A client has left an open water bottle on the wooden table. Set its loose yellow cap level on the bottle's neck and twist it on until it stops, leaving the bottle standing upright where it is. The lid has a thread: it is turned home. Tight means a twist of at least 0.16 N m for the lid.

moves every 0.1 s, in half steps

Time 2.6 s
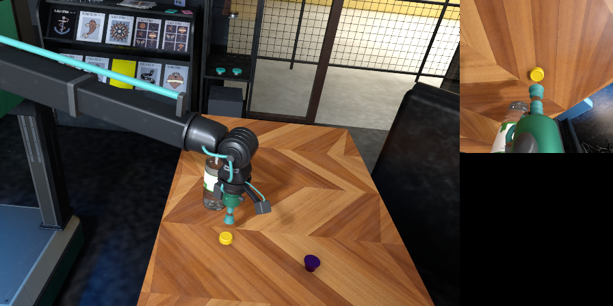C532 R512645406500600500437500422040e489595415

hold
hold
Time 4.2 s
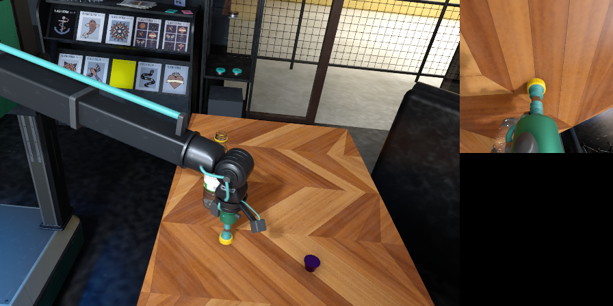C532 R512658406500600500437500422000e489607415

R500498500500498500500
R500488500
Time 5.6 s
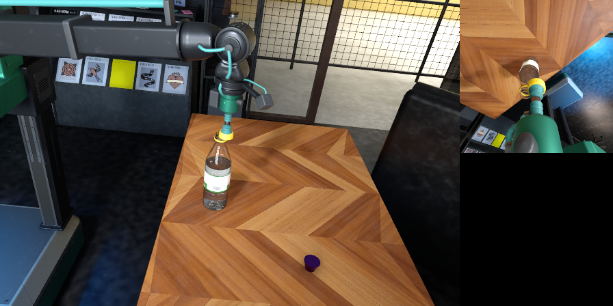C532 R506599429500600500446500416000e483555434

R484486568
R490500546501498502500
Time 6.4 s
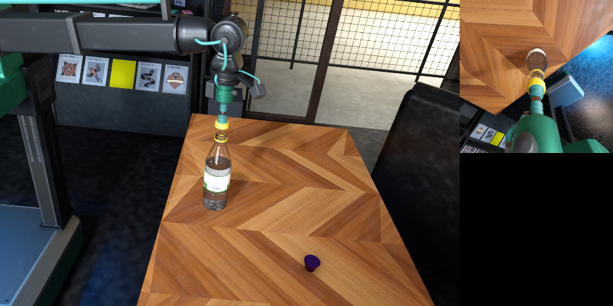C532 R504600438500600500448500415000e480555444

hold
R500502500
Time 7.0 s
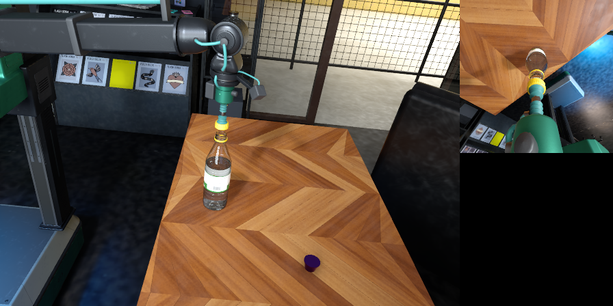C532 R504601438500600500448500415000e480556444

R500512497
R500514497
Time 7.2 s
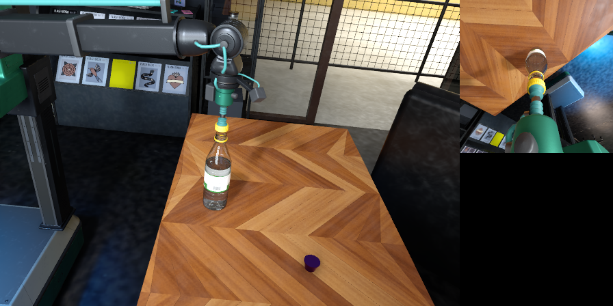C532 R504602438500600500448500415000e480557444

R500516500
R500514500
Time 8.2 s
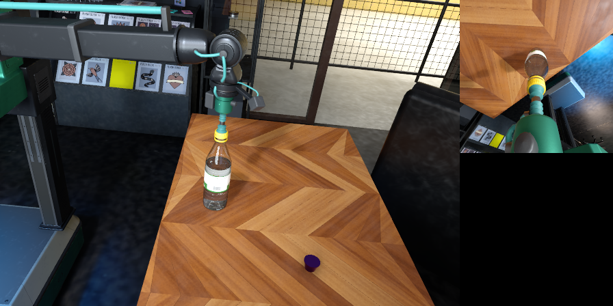C532 R504606437500600500447500415000e480561444

R500510500500534500500
R498512501501558502500
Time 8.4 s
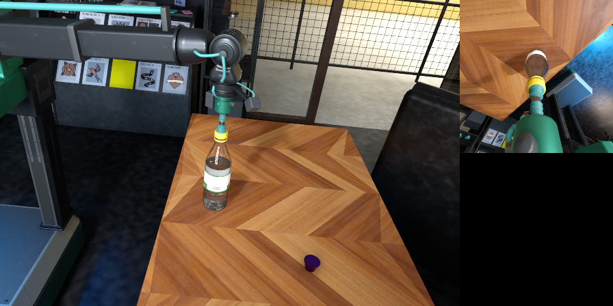C532 R504606437501600500435500424000e480561444

R500514500501576502500
R500516500500594500500
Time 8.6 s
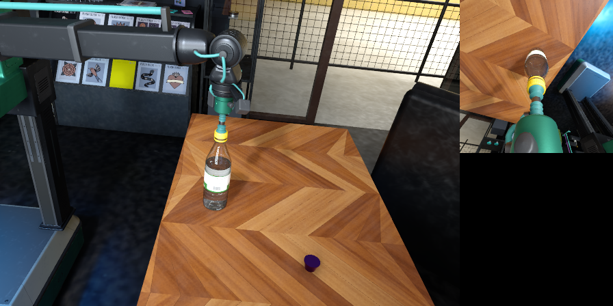C532 R504606437500600500416500446000e480561443

R500520500500602500500
R498522501501608502500
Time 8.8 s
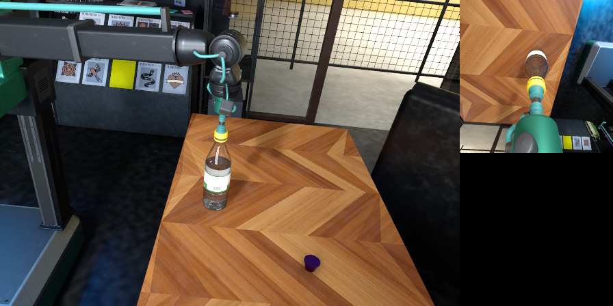C532 R504607438501600500402501482000e480561444

R498522501501606502500
R500522500501606502500
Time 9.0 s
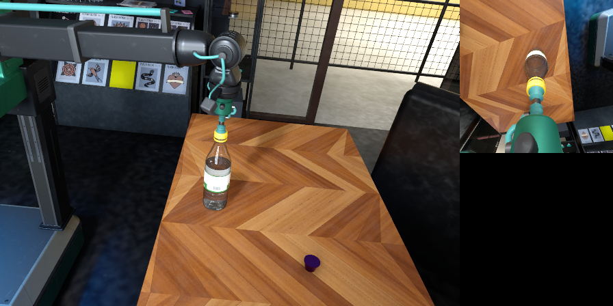C532 R504607438500600500402500519000e480562444

R500522500501606502500
R500524500501610502500
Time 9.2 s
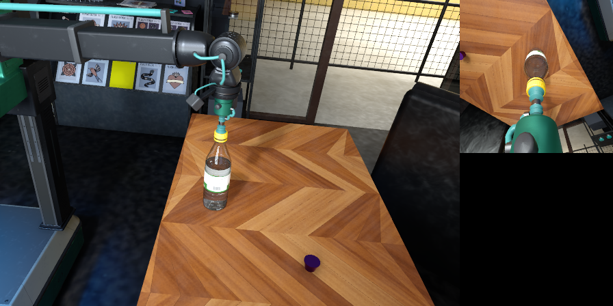C532 R504608438500600500416500555000e480562444

R498524501501608502500
R498522501500606500500
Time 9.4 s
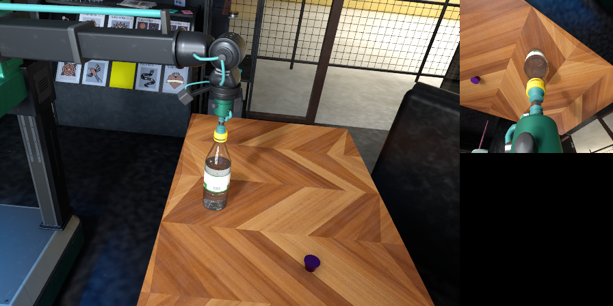C532 R504608438501600500443500582000e480563444

R500522500500606500500
R500524500501606502500
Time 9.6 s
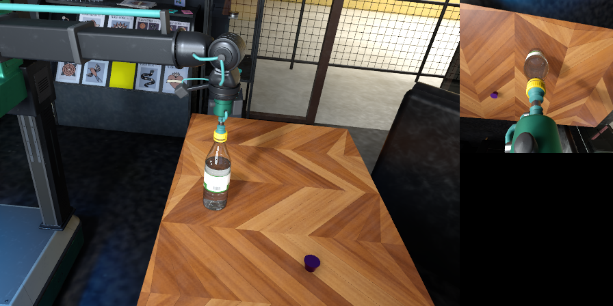C532 R504608438501600500477500597000e480563444

R501526502501608502500
R501526502501610502500
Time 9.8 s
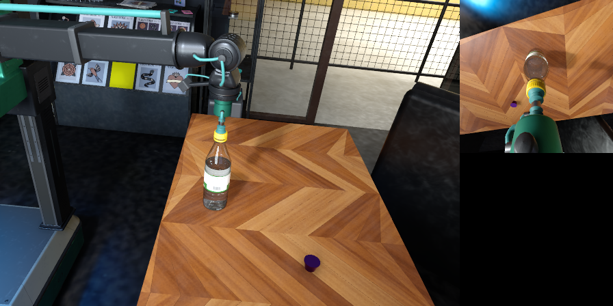C532 R504609438501600500515500599000e480563444

R500526500501606502500
R500528500501606502500
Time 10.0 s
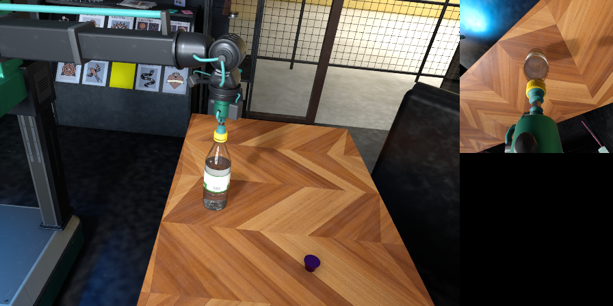C532 R504609438501600500551500586000e480563444

R501530502501608502500
R501530502501608502500
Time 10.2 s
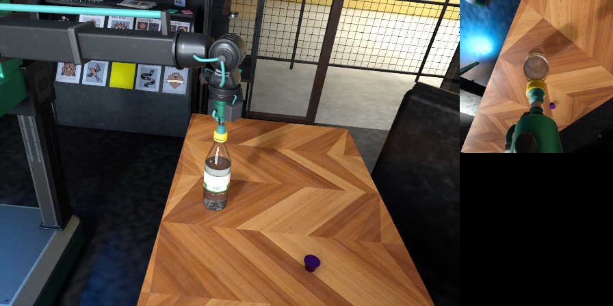C532 R504609438501600500580499561000e480563444

R500532500501610502500
R500532500501604502500
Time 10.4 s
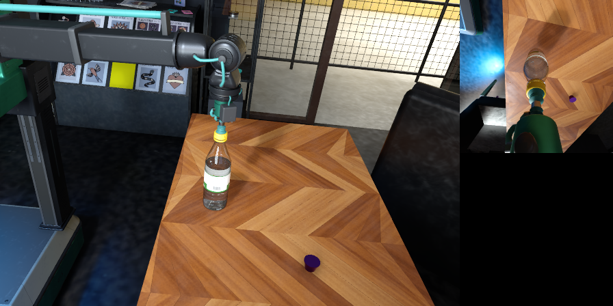C532 R504609438501600500596499527000e480564444

R500532500501598502500
R501534502501592502500
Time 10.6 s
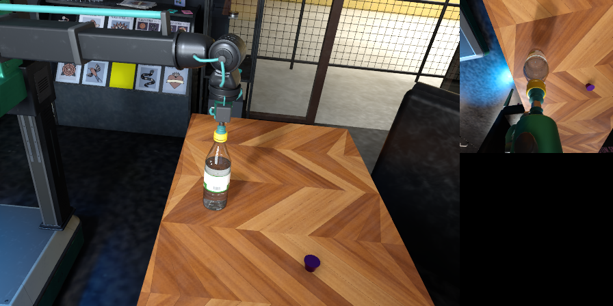C532 R504609438501600500600499493000e480564444

R500534500501582502500
R500534500501570502500
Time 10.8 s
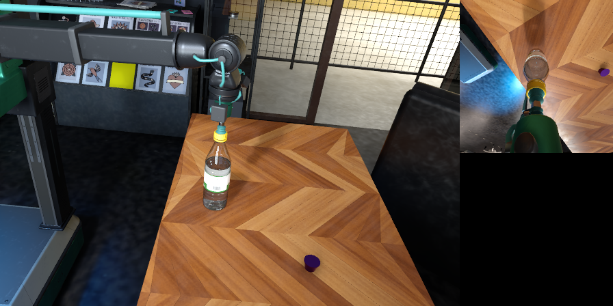C532 R504609438501600500594499467000e480564444

R500536500501558502500
R501536502501548502500
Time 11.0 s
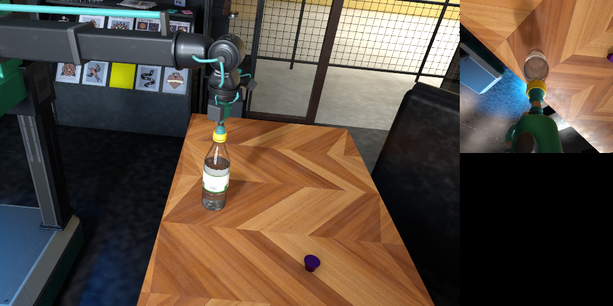C532 R504609438501600500586499449000e480564443

R504536502501536502500
R503536500501526502500
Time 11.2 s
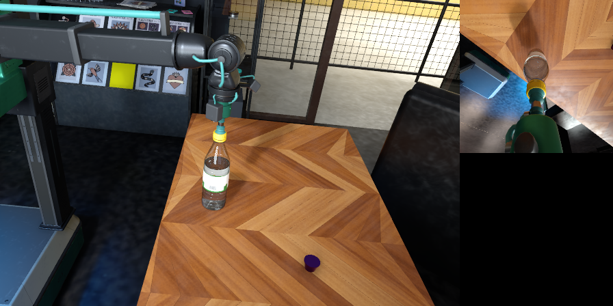C532 R504609438501600500580500440000e480564444

R504536499501516502500
hold
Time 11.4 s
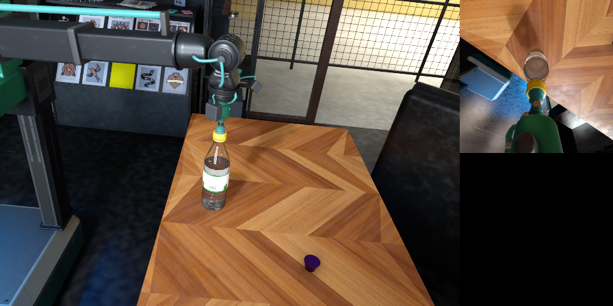C532 R504609438501600500578500437000e480564444

hold
R506528501498502501530
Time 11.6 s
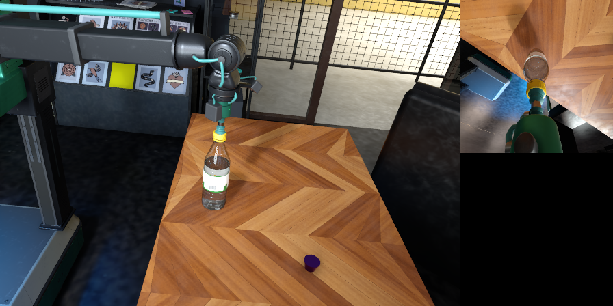C532 R504609438501600500578500437000e480564444

R506520501
R504508499
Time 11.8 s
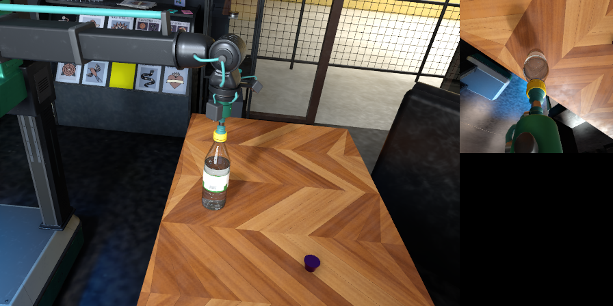C532 R504609438500600500578500437000e480564444

R503494500
R503478500
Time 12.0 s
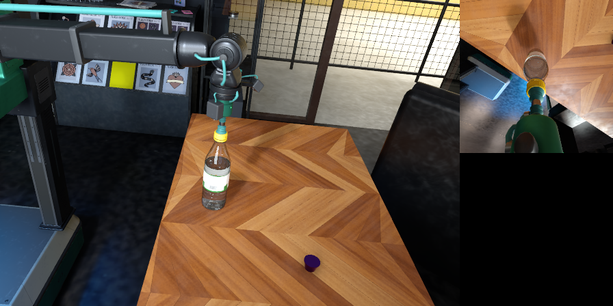C532 R504608438500600500577500437040e480562444

R500460500500502497500
R496442501499500488500
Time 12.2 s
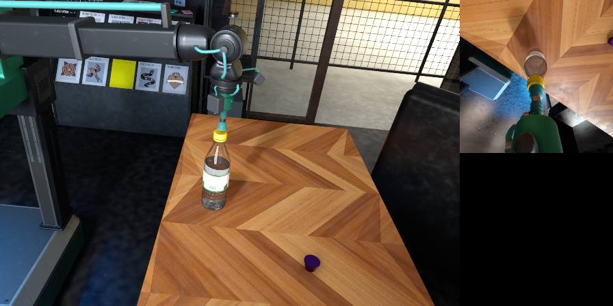C532 R504603438502600500577498436040e480559444

R490428503494500477500
R481422505489500460500
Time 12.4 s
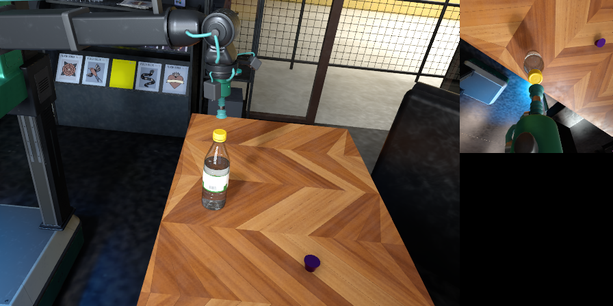C532 R503595438512599497576489437040e475553445

R472420507485500448500
R460426511484500441500
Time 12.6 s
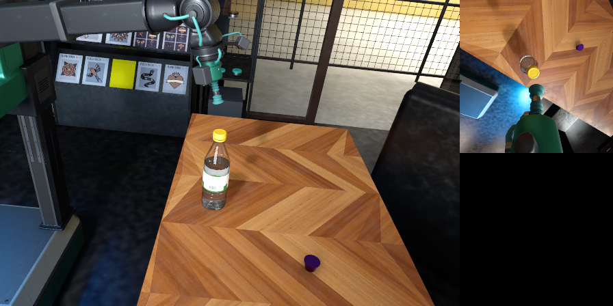C532 R500586439531595492572470438040e464547448

R451434513484500437500
R451450513483500440500
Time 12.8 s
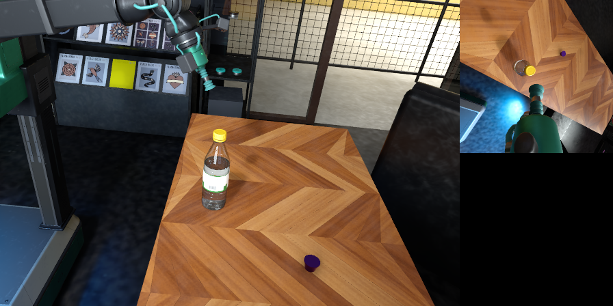C532 R495580440552584487564451440040e450545452

R455464510485500445500
R466478509491500459500
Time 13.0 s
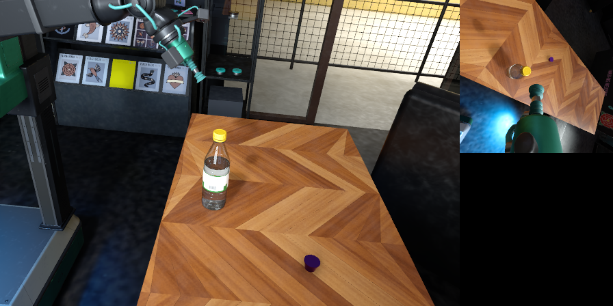C532 R490577441566573483554438443040e437547455

R479490506495500474500
R491496502497500487500
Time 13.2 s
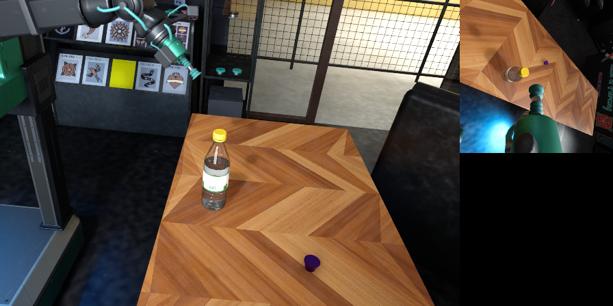C532 R488576442572567482548433444040e431549456

hold
hold
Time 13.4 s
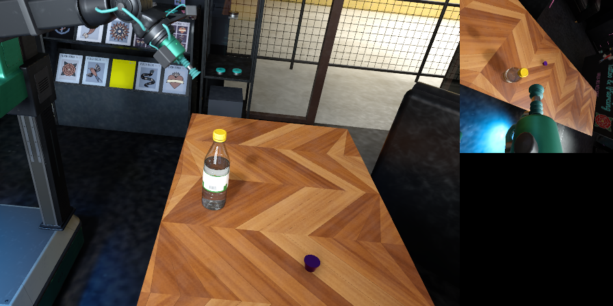C532 R488576442572567482548433444040e430549457

R500502500
hold
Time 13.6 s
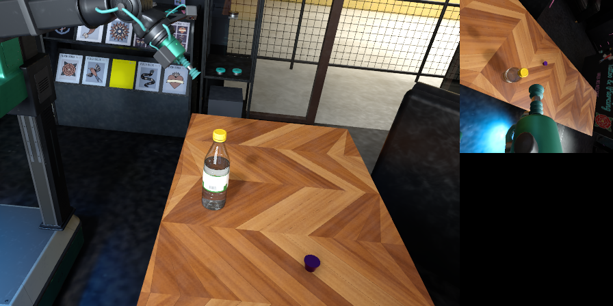C532 R488576442572567482548433444040e430549457

hold
hold
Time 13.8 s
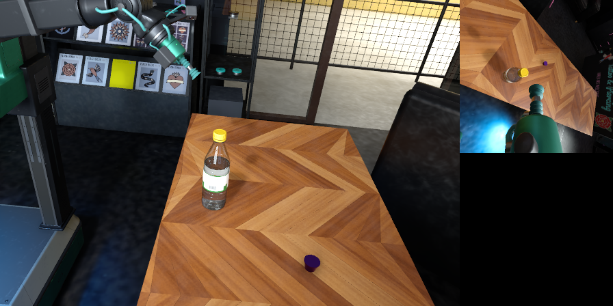C532 R488576442572567482548433444040e430549457

hold
hold
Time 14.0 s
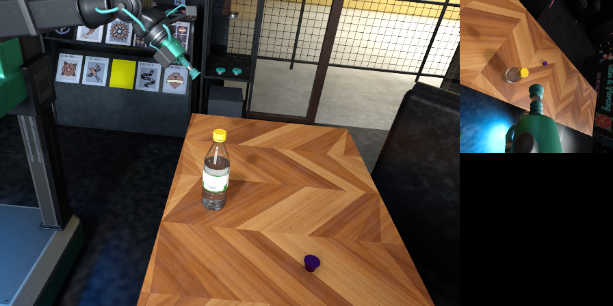C532 R488576442572567482548433444040e430549457

hold
hold
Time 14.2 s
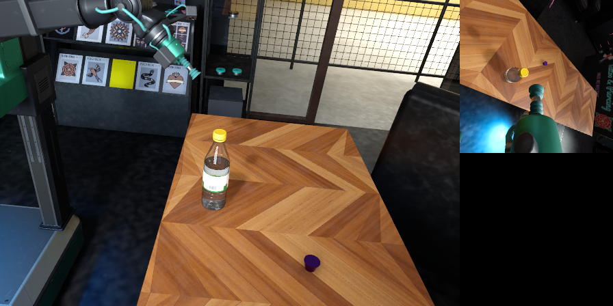C532 R488576442572567482548433444040e430549457

hold
hold
